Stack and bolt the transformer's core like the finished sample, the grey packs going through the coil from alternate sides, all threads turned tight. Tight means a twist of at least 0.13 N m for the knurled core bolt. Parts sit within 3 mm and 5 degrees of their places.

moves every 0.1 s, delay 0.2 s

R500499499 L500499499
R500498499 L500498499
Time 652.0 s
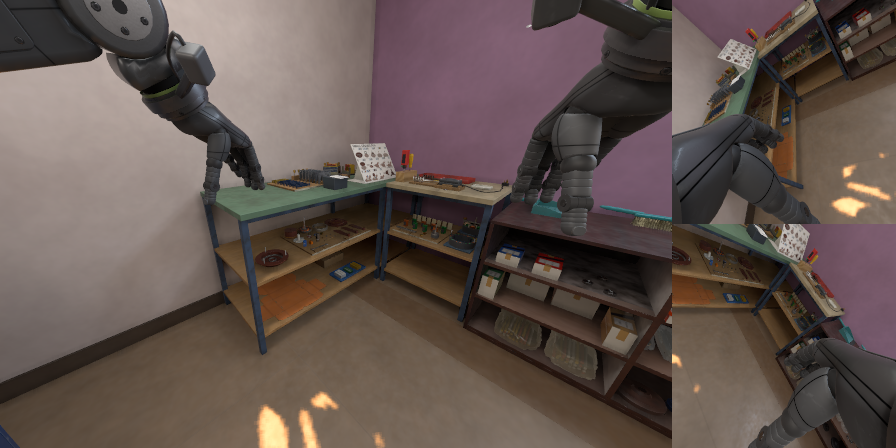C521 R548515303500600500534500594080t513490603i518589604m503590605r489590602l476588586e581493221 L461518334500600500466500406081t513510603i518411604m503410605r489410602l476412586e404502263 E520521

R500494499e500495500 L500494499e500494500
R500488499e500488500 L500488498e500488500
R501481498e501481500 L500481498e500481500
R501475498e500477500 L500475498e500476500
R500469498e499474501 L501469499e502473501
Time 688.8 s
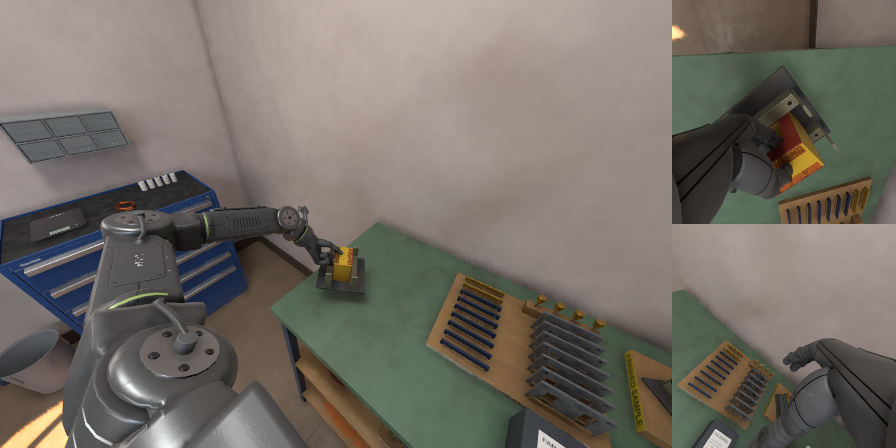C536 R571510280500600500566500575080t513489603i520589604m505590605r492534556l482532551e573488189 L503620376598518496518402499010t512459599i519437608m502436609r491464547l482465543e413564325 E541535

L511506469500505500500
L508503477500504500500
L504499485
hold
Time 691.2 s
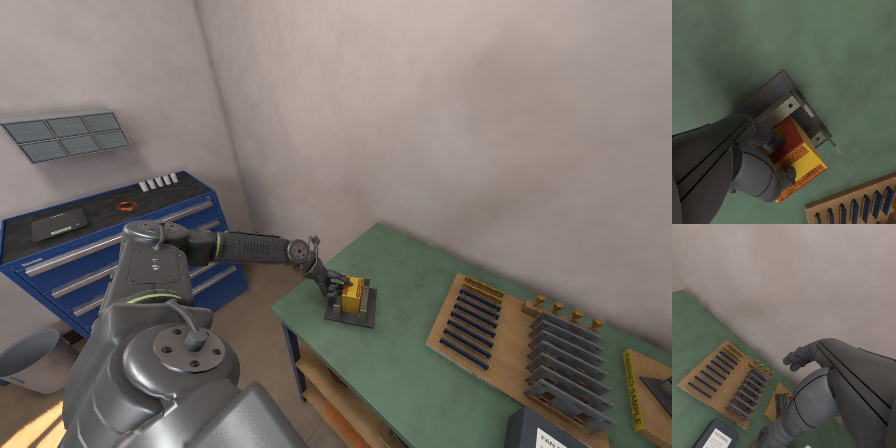C536 R572510280500600500566500575080t513489603i520589604m505590605r492534556l482532551e573488191 L509636361598517487516401498009t513464601i519442607m509443608r491464547l482465543e416569328 E541535

hold
hold
hold
L500494498500500500500
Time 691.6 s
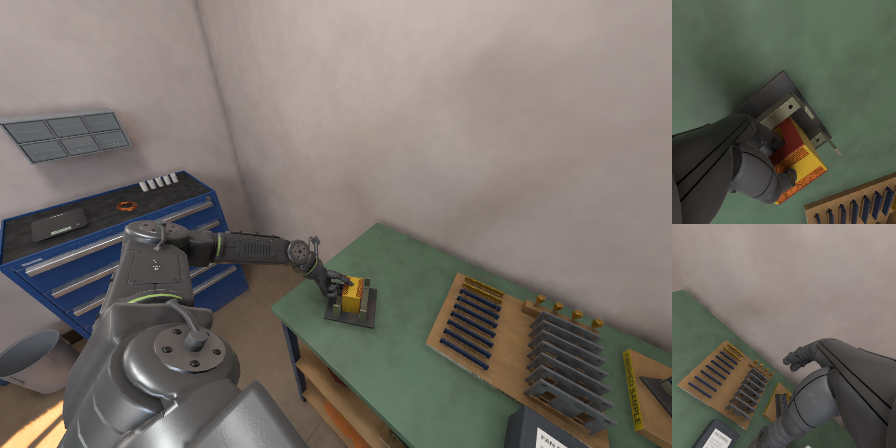C536 R572510280500600500566500575080t513489603i520589604m505590605r492534556l482532551e573488191 L509636361598516487516401497009t512466601i519444607m504444608r491464547l482465543e416570328 E541535

Lt504480490
Lt504478489
hold
Lt504481490i498523492m501522490
hold
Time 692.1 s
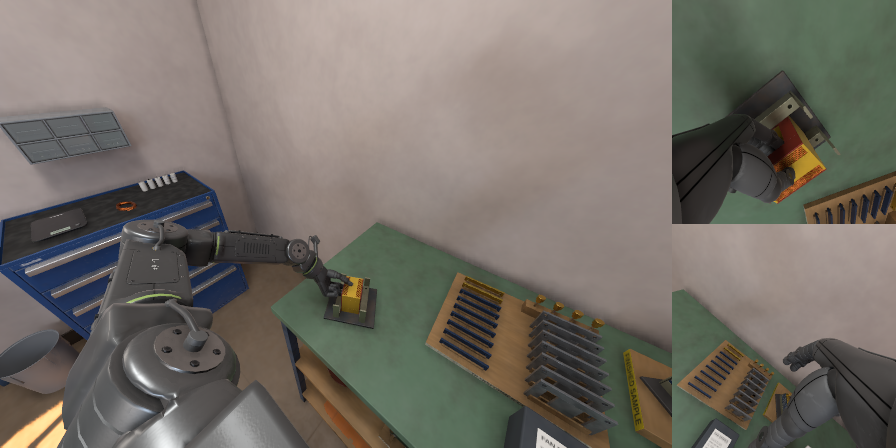C536 R572510280500600500566500575080t513489603i520589604m505590605r492534556l482532551e573488191 L509635361598516487516401497009t512464601i519442607m504442608r491464547l482465543e415569327 E541535

hold
L500494498
hold
Li496525492m495522491
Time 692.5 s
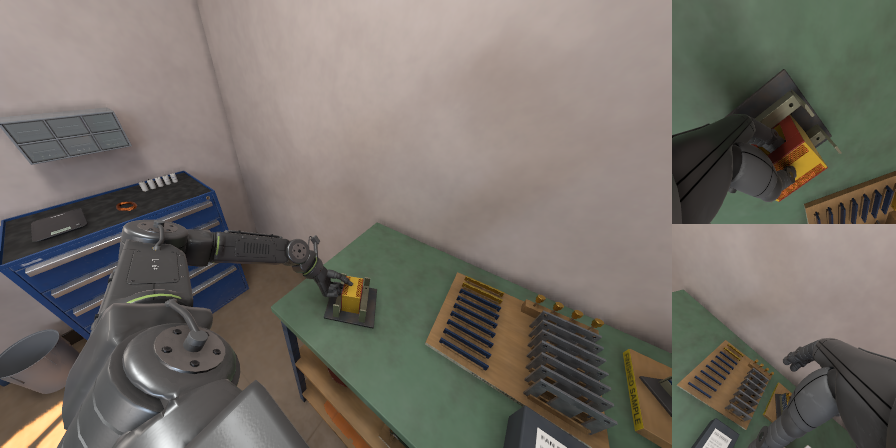C536 R572510280500600500566500575080t513489603i520589604m505590605r492534556l482532551e573488191 L509635361598516487516401498009t514463601i521441607m509441608r491464547l482465543e415569327 E541535

Lt502485492i496526491m495525489
L499495498
hold
hold
